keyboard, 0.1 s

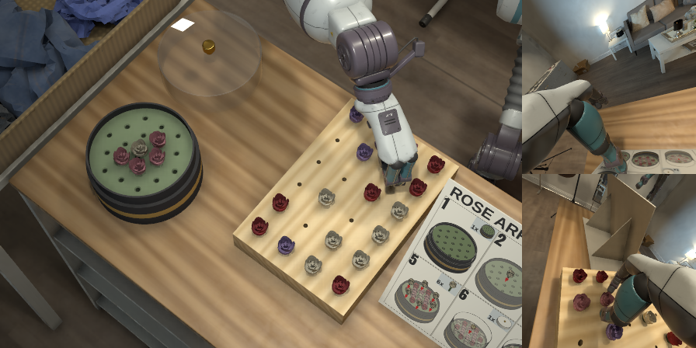R 202 1354 703, 0 100 -1, 30 -1 -95, 20, tips 21 30 153, 22 86 155, 9 54 92. L 387 1146 290, 0 100 0, 30 0 95, 119, tips 21 13 152, 30 -130 154, 6 -130 154. Camera 1441, -2 89 45, 100 3 0

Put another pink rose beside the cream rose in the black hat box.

R> f1 x6 thumb 0 1 0 index 0 -2 0
